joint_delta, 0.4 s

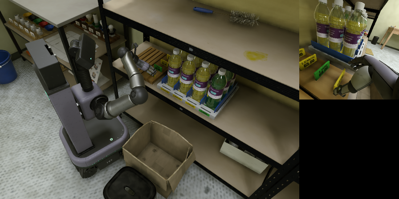R joints 143 41 85 116 91 115 -30, 422 -112 681, 56 14 -82, 25 -97 0, 74, tips 13 -4 104, 18 83 105, 3 82 105, -10 83 102. Torso joints 197. Base. Camera -167 -947 1521, 39 55 -74, 82 -58 0

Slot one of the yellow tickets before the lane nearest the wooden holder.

R500501500500500500500486t500493499i495506499m502454459r502450457 B500500500
